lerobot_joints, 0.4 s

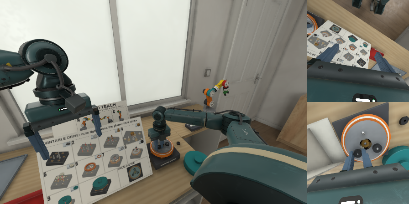R joints 55 71 -63 99 79 -86 -136, 427 -406 93, 0 0 -100, -32 -95 0, 24. L joints 110 2 -82 78 -71 102 -100, 412 -64 356, 0 0 -100, 0 100 0, 110. Torso joints 391. Base. Camera 97 -62 574, 68 -62 -40, -67 -74 0
{"right_j1.pos": 55.3, "right_j2.pos": 71.5, "right_j3.pos": -63.0, "right_j4.pos": 99.0, "right_j5.pos": 79.1, "right_j6.pos": -85.7, "right_j7.pos": -135.7, "right_grip.pos": 22, "left_j1.pos": 110.4, "left_j2.pos": 1.9, "left_j3.pos": -82.4, "left_j4.pos": 78.2, "left_j5.pos": -71.4, "left_j6.pos": 101.7, "left_j7.pos": -100.3, "left_grip.pos": 100, "t1.pos": 390.9, "forward.pos": 0.0, "left.pos": 0.0, "turn_left.pos": 0.0}

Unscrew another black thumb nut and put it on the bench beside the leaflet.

{"right_j1.pos": 55.4, "right_j2.pos": 71.6, "right_j3.pos": -63.1, "right_j4.pos": 98.9, "right_j5.pos": 79.2, "right_j6.pos": -85.4, "right_j7.pos": -167.7, "right_grip.pos": 17, "left_j1.pos": 110.4, "left_j2.pos": 1.9, "left_j3.pos": -82.4, "left_j4.pos": 78.1, "left_j5.pos": -71.4, "left_j6.pos": 101.7, "left_j7.pos": -100.4, "left_grip.pos": 100, "t1.pos": 390.9, "forward.pos": 0.0, "left.pos": 0.0, "turn_left.pos": 0.0}
